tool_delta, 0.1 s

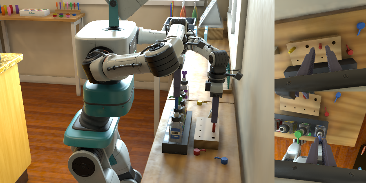R 144 566 1344, 0 100 0, -20 0 -98, 11. L 311 708 1411, 0 100 0, -20 0 -98, 32. Base. Camera 815, -1 38 92, 100 2 0

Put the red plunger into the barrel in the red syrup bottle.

R500500510500500500496 L501500511 B500500500
